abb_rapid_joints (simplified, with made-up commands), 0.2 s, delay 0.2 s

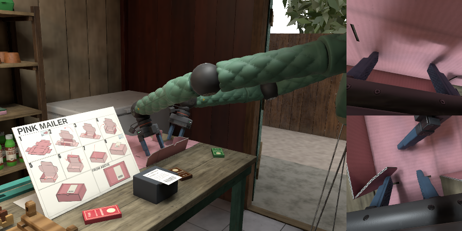R joints 61 10 -77 71 -112 64 -31, 862 197 46, 11 41 -90, 99 -6 10, 49. L joints 77 29 -104 52 103 -93 19, 884 324 18, -47 3 -88, -6 -100 0, 100. Torso joints 771. Base. Camera 23 1490 538, 53 -81 -23, -83 -55 2
T_ROB_R: MoveAbsJ [61.4,9.6,-76.6,71.0,-111.7,63.6,-31.3], v10, fine, tool0;
T_ROB_R: g_MoveTo 49.2;
T_ROB_L: MoveAbsJ [76.6,29.0,-103.9,52.5,102.6,-93.2,19.0], v10, fine, tool0;
T_ROB_L: g_MoveTo 99.9;
Set_torso [771.0];
Set_base [0.0,0.0,0.0];

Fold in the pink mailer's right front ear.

T_ROB_R: MoveAbsJ [61.6,6.8,-78.8,70.5,-114.6,64.8,-26.8], v100, fine, tool0;
T_ROB_L: MoveAbsJ [75.6,28.9,-104.1,52.4,102.3,-91.9,18.6], v50, fine, tool0;
T_ROB_L: g_MoveTo 100.0;
Set_torso [769.4];
Set_base [0.1,0.1,0.0];
